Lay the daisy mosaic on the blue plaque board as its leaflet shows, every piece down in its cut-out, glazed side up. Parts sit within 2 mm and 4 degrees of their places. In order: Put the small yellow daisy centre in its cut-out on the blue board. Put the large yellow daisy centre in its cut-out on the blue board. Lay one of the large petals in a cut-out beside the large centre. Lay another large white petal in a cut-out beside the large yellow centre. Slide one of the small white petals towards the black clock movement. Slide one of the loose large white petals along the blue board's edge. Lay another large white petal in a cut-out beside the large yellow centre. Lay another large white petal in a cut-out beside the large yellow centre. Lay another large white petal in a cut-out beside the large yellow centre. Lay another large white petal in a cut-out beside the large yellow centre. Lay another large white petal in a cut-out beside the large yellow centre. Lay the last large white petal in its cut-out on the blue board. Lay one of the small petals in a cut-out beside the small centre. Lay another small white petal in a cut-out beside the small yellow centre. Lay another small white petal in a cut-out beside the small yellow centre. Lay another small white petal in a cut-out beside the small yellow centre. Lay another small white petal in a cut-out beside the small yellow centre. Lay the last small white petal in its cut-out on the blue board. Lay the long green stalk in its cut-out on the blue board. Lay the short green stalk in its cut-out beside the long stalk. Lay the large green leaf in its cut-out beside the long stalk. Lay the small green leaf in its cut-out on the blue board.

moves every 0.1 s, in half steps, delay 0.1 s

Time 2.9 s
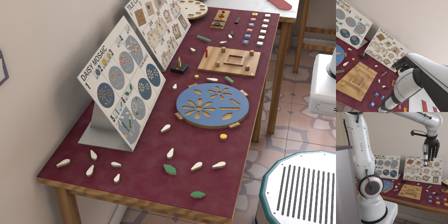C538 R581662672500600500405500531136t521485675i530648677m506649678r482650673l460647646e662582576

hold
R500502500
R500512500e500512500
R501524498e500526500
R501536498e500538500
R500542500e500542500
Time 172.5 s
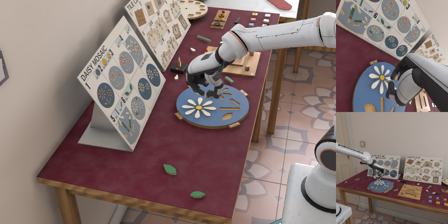C538 R530725569514598513421503561000t524549655i526579657m509562598r486558586l470557578e623626480

R557498577506536499500
R560500576506536499500
R556508571504534498500
R549520567504532498500
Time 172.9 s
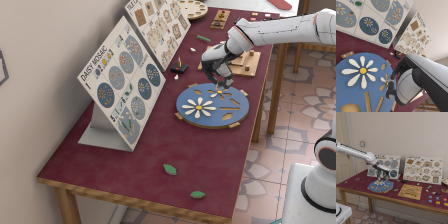C538 R542725585516598510440502580000t524549655i526579657m509562598r486558586l470557578e620625482

R539534550504524498500
R525542531504516498500
R513536516
R503526507
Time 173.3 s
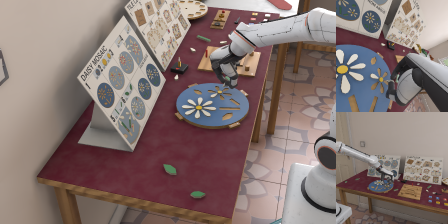C538 R549733594518598508454501589000t524549655i526579657m509562598r486558586l470557578e615625487

R501512503
R500504500
hold
hold
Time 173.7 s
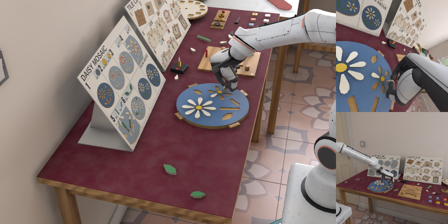C538 R549735595518598509454501589000t524549655i526579657m509562598r486558586l470557578e614626489

hold
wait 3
R500502500497506505500
R501502503493510510500
R501504503492510512500
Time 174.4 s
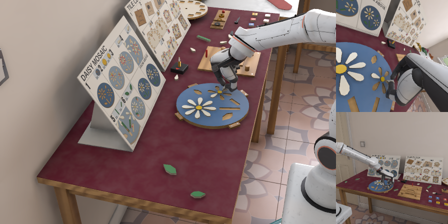C538 R549735595516598507457501590000t524549655i526579657m509562598r486558586l470557578e614626489

R500504500493510510500
R500504500496506507500
R500504500
R501504498
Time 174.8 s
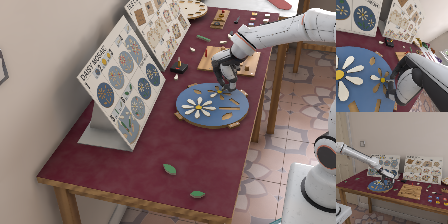C538 R548736595511599502461502592000t524549655i526579657m509562598r486558586l470557578e613626490

R501504498
R501502498501500498500
R501502498503500495500
R501502498503500492500
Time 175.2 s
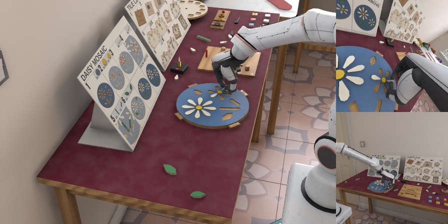C538 R549737595511599502461502592000t524549655i526579657m509562598r486558586l470557578e613626490

R499502497503500492500
R500502500503500495500
R500502500502500497500
R500500500
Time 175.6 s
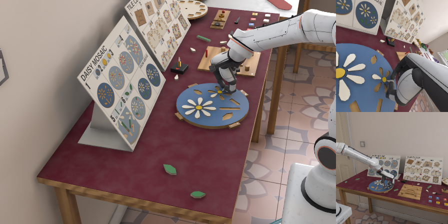C538 R549738595516599505462502592000t524549655i526579657m509562598r486558586l470557578e613626491

hold
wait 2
R500500500500498500500t501503498i500498499m500500499
Rt500501500i500499500
R501498498t500499500i500501500m500500501
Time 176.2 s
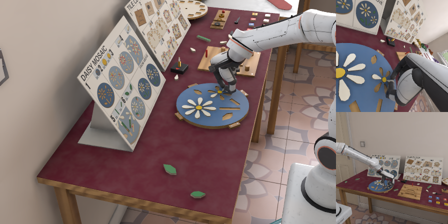C538 R549738595516599505461502592000t524549655i526579657m509562598r486558586l470557578e612626491

R501496498500502500500t500498500i500502500m500500501
R500488500t500497500i500503500
R500478500t500494500i499508500m500500503r500500503l500499502
R501470498t500490500i498513499
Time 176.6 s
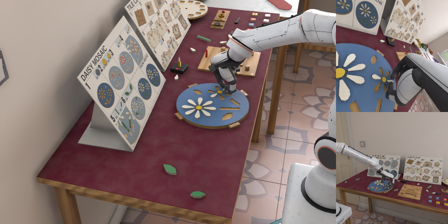C538 R549737595516599505462502592003t524547655i526581657m509562598r486558586l470557578e613626491

R505468496500496500500t500493499m500500503r500498504l500500502
R516462491499486502500t500497499m499500503r500500503l500500502
R527460485498478503500m499500504r500500503l500500502
R532460481497472505500t500501500r500500503l500500502
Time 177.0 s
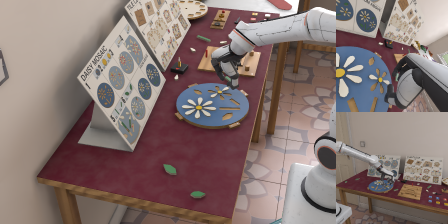C538 R550730594516599505457502590017t524539655i524593656m509562602r486557591l469556581e616625487

R533464479497470505500m500500502l501500502
R535464480497470505500l501500502
R535466480497472505500i500499500
R538466480497470505500l500499501
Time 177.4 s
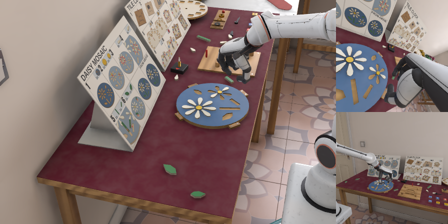C538 R557722590511599507439502579017t524540655i524594656m509561605r486557594l470556583e622626477

R539464478495468504500
R539460478492466504500
R539458478492464504500
R541460479492464504500
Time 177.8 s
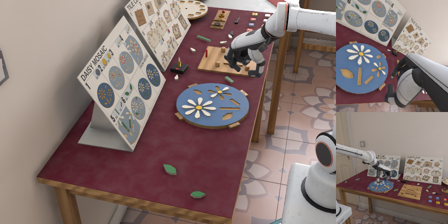C538 R565713585506600507419500559016t524540655i524594656m509561605r486557594l470555584e622627469

R542458477492464504500
R540460476492464502500
R538462480492466502500
R537466481490468501500
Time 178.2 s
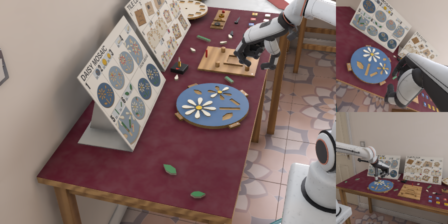C538 R573705580501600506408499538016t524540655i524593656m509561605r486557594l470555584e620627468

R530472484490474501500
R523478487491478499500
R518484491494486498500
R512490493496492499500
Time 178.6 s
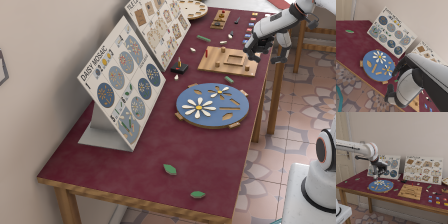C538 R579699577499600502402499518016t524540655i524593656m509561605r486557594l470555584e618626472

R505496496496496499500
hold
hold
R500500500
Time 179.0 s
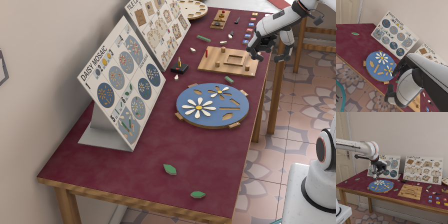C538 R581697576499600500401499514016t524540655i524593656m509561605r486557594l470555584e618626473

hold
hold
R498500499
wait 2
R500500500
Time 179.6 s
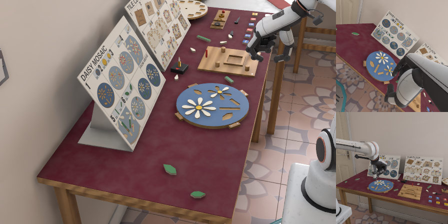C538 R580698576499600500401499515016t524540655i524593656m509561605r486557594l470555584e618626473

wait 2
B501498500
B502490500
B504480500
B507469500
B510460500
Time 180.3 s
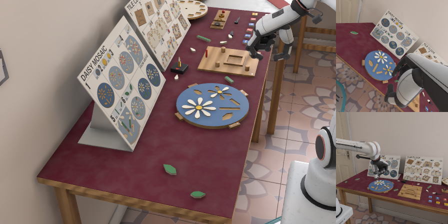C538 R581697580499600500401499515016t524540655i524593656m509561605r486557594l470555584e619626477

B511451500
B513444500
B514439500
B515437500
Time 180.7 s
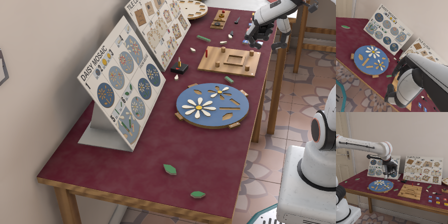C538 R583698601499600500401499515016t524540655i524593656m509561605r486557594l470555584e621626498

B515435501
B514435501
B514437500
B513442500
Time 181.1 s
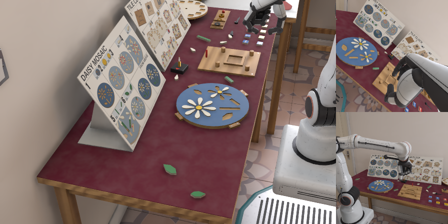C538 R585698629499600500401499514016t524540655i524593656m509561605r486557594l470555584e623626527

B512447500
B511455500
B509463500
B506473500
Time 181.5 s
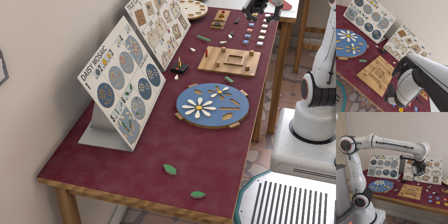C538 R588698653499600500401499514016t524540655i524593656m509561605r486557594l470555584e625626551

B503483500
hold
hold
hold
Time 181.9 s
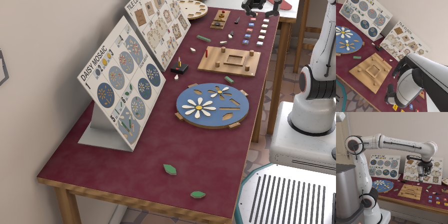C538 R589698661499600500401499514016t524540655i524593656m509561605r486557594l470555584e626626559

hold
R497500501
R489504502500496500500
R476510503499492497500
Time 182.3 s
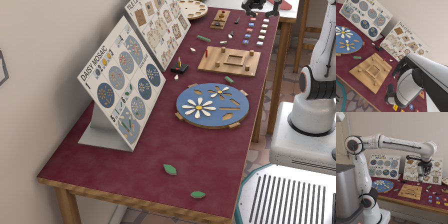C538 R588698661499600500401499514016t524540655i524593656m509561605r486557594l470555584e626626559

R459520506499488497500
R441526509499484497500
R425534512499478497500
R415538512501476496500
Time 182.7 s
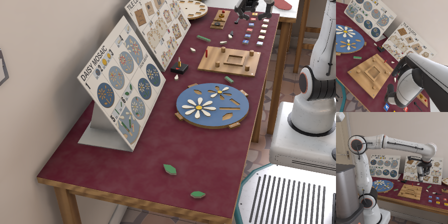C538 R580702662502600499400502506016t524540655i524593656m509561605r486557594l470555584e627625565

R411540515502474497500
R411540515502474497500
R409542514502474497500
R409542514503474499500
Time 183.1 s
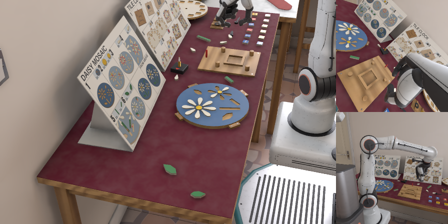C538 R561710665507600500401507487016t524540655i524593656m509561605r486557594l470555584e623626579

R412538513503474499500
R410540512503474499500
R410542512504474498500
R415544512504474498500
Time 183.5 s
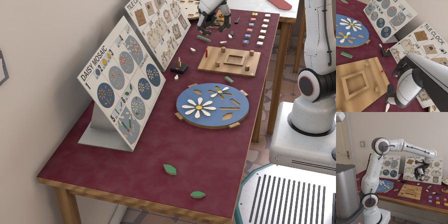C538 R542719668510599502406510467016t524540655i524593656m509561605r486557594l470555584e613630594

R426548510503478499500
R438550509503482499500
R459548506502486501500
R474544502503492502500
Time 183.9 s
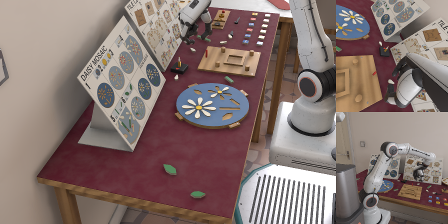C538 R526730671513599505413514452016t524540655i524593656m509561605r486557594l470555584e601637605

R490532501
R497518501501498503500
R502508501
R503502499
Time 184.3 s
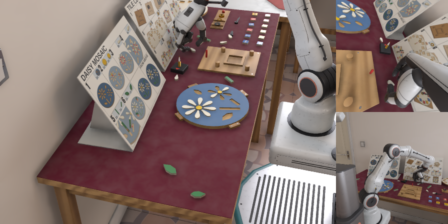C538 R522737671512599506415514449016t524540655i524593656m509561605r486557594l470555584e598640609

hold
hold
hold
hold
hold
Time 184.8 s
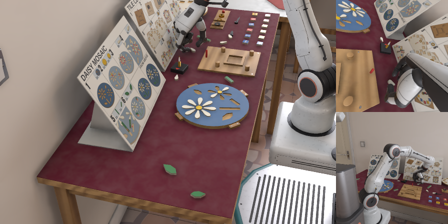C538 R522738671511599506415513448016t524540655i524593656m509561605r486557594l470555584e598640609

R503496499
hold
hold
R501498498
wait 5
R503506499t501505500i501495500
R502512501
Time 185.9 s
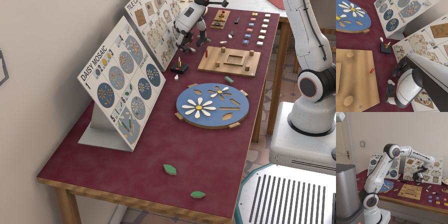C538 R522738671511599507415513448016t524540655i524593656m509561605r486557594l470555584e598640609

R502512501i500495500
R503506499502502501500t500502500i500495500
R501502498i501495500
R501500498t500502500i501495500
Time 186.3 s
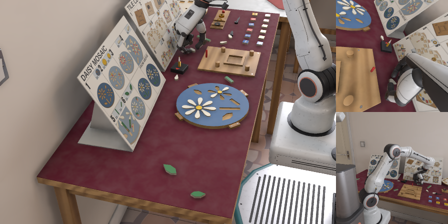C538 R522740672511599507415513449008t525545655i525587657m509561605r486557594l470555584e598640609

Rt500503500i501495500
Rt500504500i500495500
Rt500504500i500495500
Rt500504500i500495500
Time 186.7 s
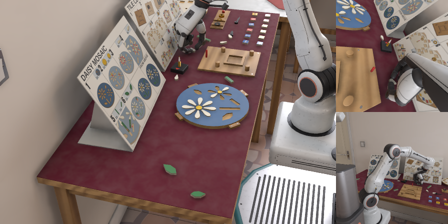C538 R522740672511599507415513449001t525549655i526581657m509561605r486557594l470555584e598640609

Rt500504500i501495500
Rt500500499i500499499
Rt500502498i500497498m500500498r499501498l501501498
R501496498m500500496r500501496l501501497
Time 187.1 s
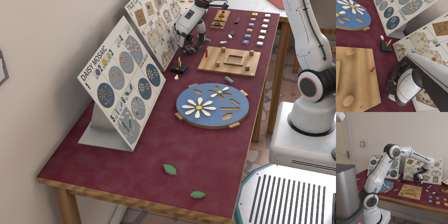C538 R522740672511599507415513449000t524549655i526579657m509562605r486557594l470555584e598640609

R501484498t500504499i500497499m500500495r500500496l501501496
R501468498m500500496r500500496l500500496
R503444492500498500500m500500496r500501497l500501497
R506426480500496500500
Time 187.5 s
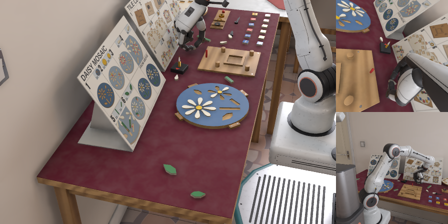C538 R522736671511599507415513449000t524549655i526579657m509562600r486557589l470556580e598639608

R516424455500492500500r500501498
R524432429497488501500
R529454411497484501500
R533476401497482501500
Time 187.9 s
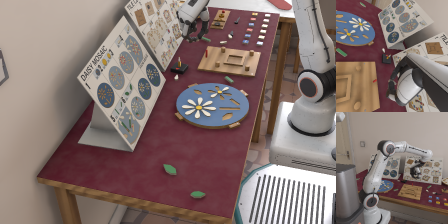C538 R526721661509599508419512443000t524550655i526579657m509562597r486558587l470557578e604634600

R534494395494480501500
R534498395494480501500
R533500397494480501500
R534500395494480501500
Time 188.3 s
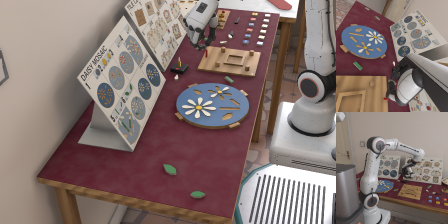C538 R533719639506599508428510432000t524550655i526579657m509562597r486558587l470557578e613628585

R534500395494482501500
R535500394494482501500
R534500395494480501500
R533500397493480500500
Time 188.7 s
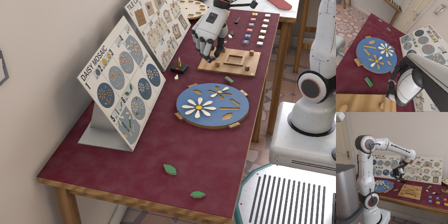C538 R540719616503600507438508422000t524550655i526579657m509562597r486558586l470557578e623625572

R534504395493480500500
R533512397496482499500
R530530409496484499500
R524546425493486500500
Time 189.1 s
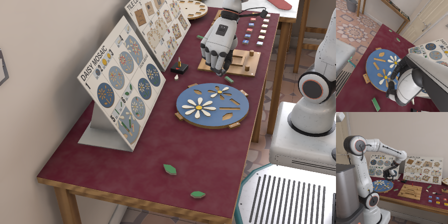C538 R547721594502600506449506414000t524550655i526579657m509562597r486558586l470557578e635626562

R516554451493490500500
R511554473496494499500
R504542491
R502528497
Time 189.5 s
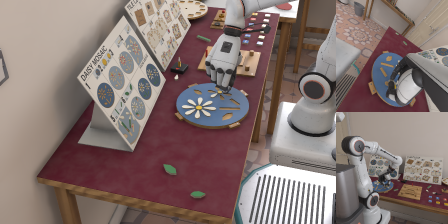C538 R550732585502600504455504411000t524550655i526579657m509562597r486558586l470557578e638626561

hold
hold
hold
R500500500
hold
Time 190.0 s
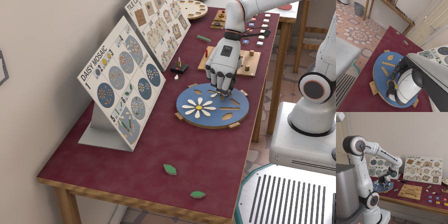C538 R550735585502600503455504411000t524550655i526579657m509562597r486558586l470557578e636626562

Rt502503498
hold
hold
hold
hold
